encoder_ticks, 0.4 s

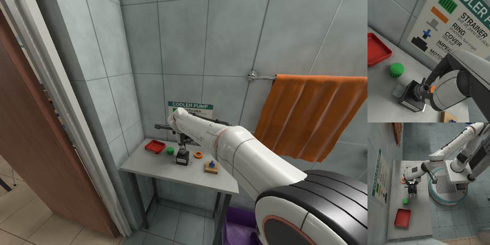R joints -33 5 99 -45 55 37, 604 281 116, 4 0 -100, 100 -4 4, 6, tips 22 46 176, 23 85 178, 9 62 98, -14 57 87, -30 57 79. Torso joints 311. Camera 31 174 586, 87 16 -46, 18 -98 0
1668,2104,3171,1538,2669,2467,6,22,46,176,23,85,178,9,62,98,-14,57,87,-30,57,79,311

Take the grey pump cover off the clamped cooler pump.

1668,2097,3133,1544,2715,2423,0,22,57,174,24,74,175,9,62,91,-15,59,81,-30,59,74,311
